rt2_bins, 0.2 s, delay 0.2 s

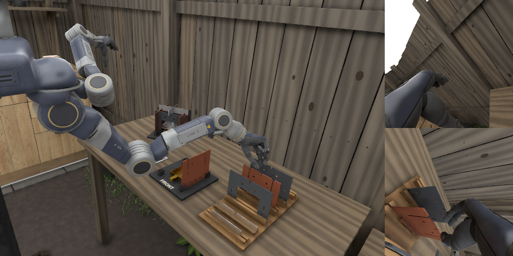R 655 -471 186, 2 -60 -80, 100 -1 2, 19, tips 15 30 124, 24 64 125, 6 64 125, -10 40 66, -22 39 59. L 520 337 449, 47 27 -84, -73 -42 -54, 96, tips 15 12 123, 21 -106 124, 4 -106 125, -13 -107 122, -28 -104 102. Base. Camera -112 -864 695, 65 63 -42, 72 -69 6

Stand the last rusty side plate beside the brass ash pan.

0 128 125 114 128 131 128 205 128 128 128 128 128 128 128 128 128 128 128 128 128 128 128 128 128 128 128 128 128 0 128 128 128 128 128 128 128 128 128 128 128 128 128 128 128 128 128 128
